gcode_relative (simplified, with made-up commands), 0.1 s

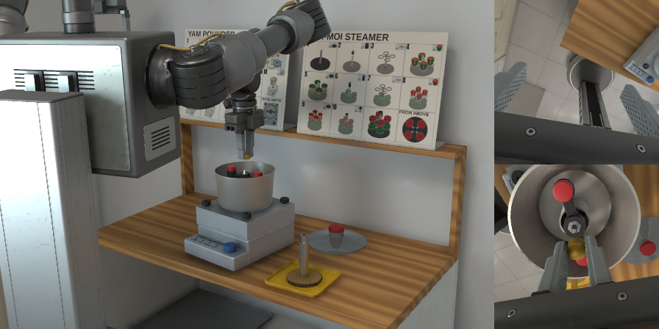R 518 -155 278, -1 -1 -100, 94 -35 0, 21. L 560 299 589, 0 0 -100, 0 -100 0, 110. Camera -965 -808 703, 88 39 -27, 39 -92 -3

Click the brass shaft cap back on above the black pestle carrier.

T1 G91 G1 X0.0 Y0.7 Z0.1 A0.0 B0.1 C0.2 S0.0
T2 G91 G1 X0.0 Y0.1 Z0.0
